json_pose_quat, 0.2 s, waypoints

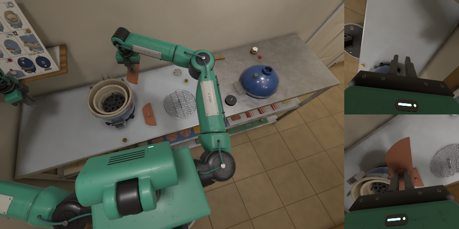R 688 -32 224, 0 0 -100, -29 -96 0, 13. L 585 450 281, -1 0 -100, 97 23 -1, 19. Base. Camera 45 -76 940, 40 -11 -91, -29 -96 -1
{"right": {"position": [0.688, -0.032, 0.224], "rotation": [0.001, -0.989, 0.145, 0.000], "gripper": 0.013}, "left": {"position": [0.585, 0.450, 0.281], "rotation": [0.003, -0.620, -0.784, 0.002], "gripper": 0.019}, "base": [0.000, 0.000, 0.000]}

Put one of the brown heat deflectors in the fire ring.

{"right": {"position": [0.681, -0.015, 0.234], "rotation": [0.003, -0.970, 0.244, -0.001], "gripper": 0.000}, "left": {"position": [0.584, 0.450, 0.281]}}
